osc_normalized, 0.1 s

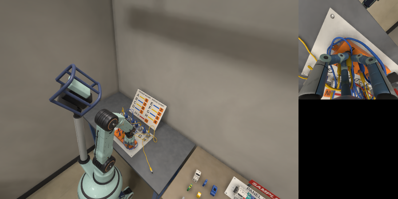R 254 60 52, 6 11 -99, -13 99 10, 7, tips 0 -7 142, 3 14 143, -11 -7 142. Base. Camera -209 -497 1191, 60 48 -64, 67 -74 7

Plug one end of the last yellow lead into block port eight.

[-0.002, -0.002, 0.005, 0.000, 0.000, 0.000, 0.49, 0.000, 0.000, 0.000, 0.021, 0.003, 0.001, -0.013, 0.017, -0.001, 0.000, 0.000, 0.000]
